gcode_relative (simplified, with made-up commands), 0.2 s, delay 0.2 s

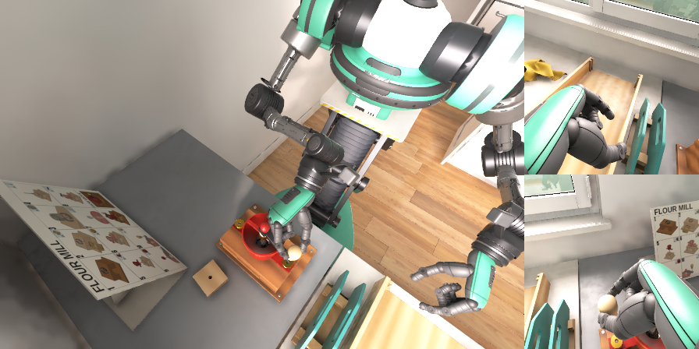R 539 58 242, 38 51 -77, 83 -55 5, 13, tips 15 26 124, 15 64 125, 7 45 63, -11 42 56, -22 41 51. L 441 315 221, 40 -58 -70, -82 -57 0, 24, tips 15 -20 124, 15 -74 125, 6 -43 74, -10 -40 66, -22 -39 60. Base. Camera 733 87 775, -48 -30 -82, -59 81 5

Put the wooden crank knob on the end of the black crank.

T1 G91 G1 X0.2 Y-0.1 Z-0.9 A0.0 B0.0 C0.0 S0.0
T2 G91 G1 X0.0 Y0.0 Z0.0 A0.0 B0.0 C0.0 S23.9
